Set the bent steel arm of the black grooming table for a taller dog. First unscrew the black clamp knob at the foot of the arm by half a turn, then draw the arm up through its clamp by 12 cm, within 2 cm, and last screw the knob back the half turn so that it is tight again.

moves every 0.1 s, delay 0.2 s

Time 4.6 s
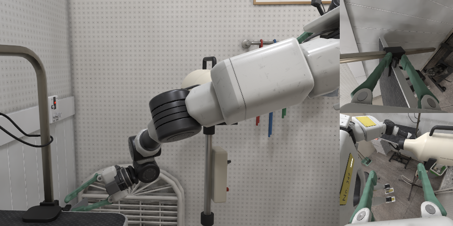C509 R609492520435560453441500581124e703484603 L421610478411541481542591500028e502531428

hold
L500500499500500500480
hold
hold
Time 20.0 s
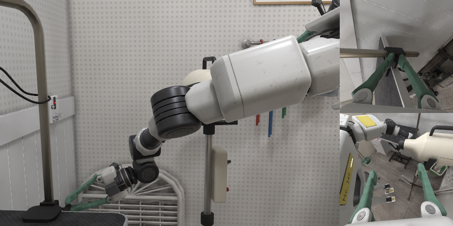C509 R610492520435560453441500581124e703484603 L421610479410540481539592509013e502530431

L500505499489505496500
L500505499
hold
hold
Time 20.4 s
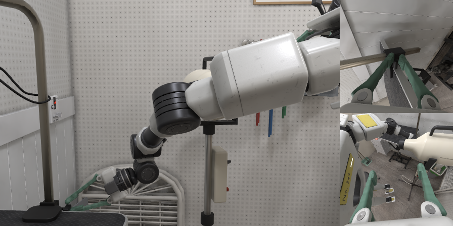C509 R610492520435560453441500581124e703484603 L421610479410540481543590488014e502528434

L500505499498501498519
hold
hold
hold
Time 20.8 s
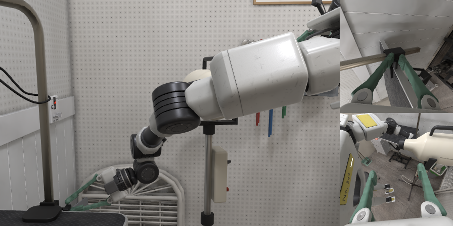C509 R610492520435560453441500581124e703484603 L421610479410540481543590487014e502528434

hold
hold
L505496500503499500500
L510491502507497501500
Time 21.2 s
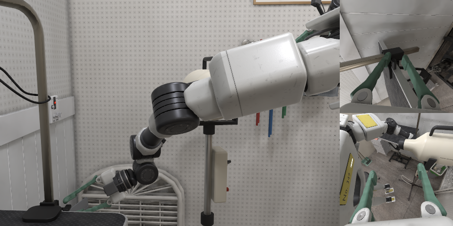C509 R609492520435560453441500581124e703484603 L421612479411541481544589486034e502528434

L517485502507496500522
L524480501504497496500
L523478501501499494540
L516482499500500495540
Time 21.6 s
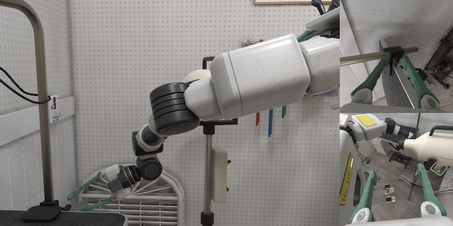C509 R609492520435560453441500581124e703484603 L425608479411543481544589494034e501528431

L510486499500499496540e501505496
L509489500499499496536e503512496
L509490502499500496540e506519494
L509492505500501496536e510527492
